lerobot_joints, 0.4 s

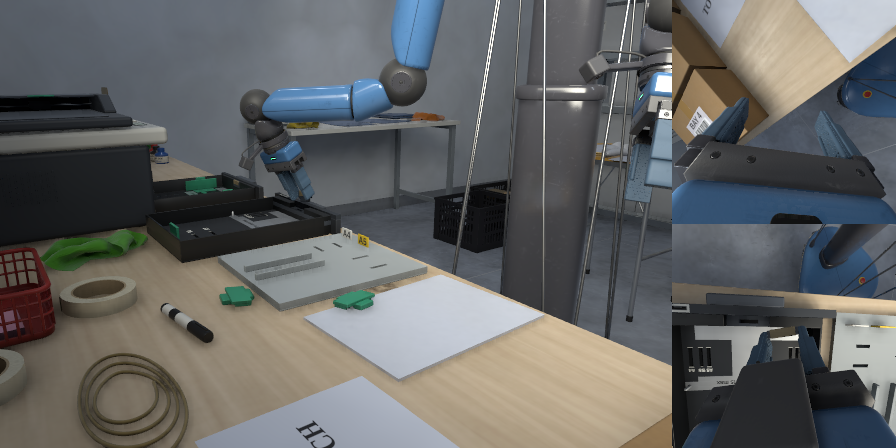R joints 69 3 85 -15 -109 119, 135 -505 90, -36 25 -90, 21 96 18, 39. L joints -3 -19 131 0 -90 105, 387 199 224, 37 -2 -93, -91 -21 -36, 94. Torso joints 789. Base. Camera 1111 216 349, -81 -52 -27, -54 84 -1
{"right_j1.pos": 68.6, "right_j2.pos": 2.7, "right_j3.pos": 84.8, "right_j4.pos": -14.8, "right_j5.pos": -108.7, "right_j6.pos": 119.2, "right_grip.pos": 42, "left_j1.pos": -3.1, "left_j2.pos": -19.4, "left_j3.pos": 131.0, "left_j4.pos": -0.1, "left_j5.pos": -89.6, "left_j6.pos": 105.2, "left_grip.pos": 100, "t1.pos": 789.0, "forward.pos": 0.0, "left.pos": 0.0, "turn_left.pos": 0.0}

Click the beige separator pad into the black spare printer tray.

{"right_j1.pos": 70.2, "right_j2.pos": 10.8, "right_j3.pos": 68.6, "right_j4.pos": -25.1, "right_j5.pos": -103.6, "right_j6.pos": 132.6, "right_grip.pos": 29, "left_j1.pos": -3.0, "left_j2.pos": -19.4, "left_j3.pos": 131.0, "left_j4.pos": -0.1, "left_j5.pos": -89.6, "left_j6.pos": 105.1, "left_grip.pos": 100, "t1.pos": 789.0, "forward.pos": 0.0, "left.pos": -0.1, "turn_left.pos": 0.0}
